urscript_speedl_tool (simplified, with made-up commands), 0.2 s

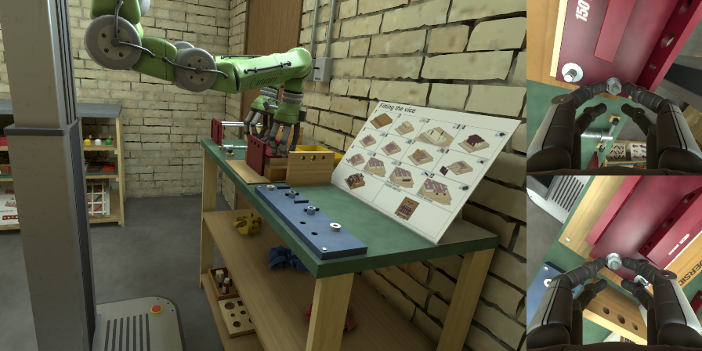R 77 207 970, -6 99 10, 50 -6 87, 23, tips 19 -20 147, 18 19 146, -18 18 146, -18 -19 147. L -6 205 1143, -17 98 -10, -73 -20 -65, 22, tips 18 20 146, 18 -19 146, -18 -19 146, -18 19 147. Base. Camera 1153, 2 29 96, 100 -8 0

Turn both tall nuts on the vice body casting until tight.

right: speedl(in_tool([-0.002, 0.000, 0.002, 0.02, -0.01, -0.02]), a=5)
right: rq_move(209)
right: set_thumb([0.000, 0.010, 0.000])
right: set_index([0.000, -0.006, 0.000])
right: set_middle([0.000, 0.000, 0.000])
right: set_ring([0.000, 0.007, 0.004])
left: speedl(in_tool([0.000, 0.000, 0.000, 0.00, 0.00, 0.00]), a=5)
left: rq_move(207)
left: set_thumb([-0.001, -0.008, 0.000])
left: set_index([0.000, 0.000, 0.000])
left: set_middle([0.000, 0.008, 0.001])
left: set_ring([0.000, -0.008, 0.000])
set_base([0.000, 0.000, 0.00])
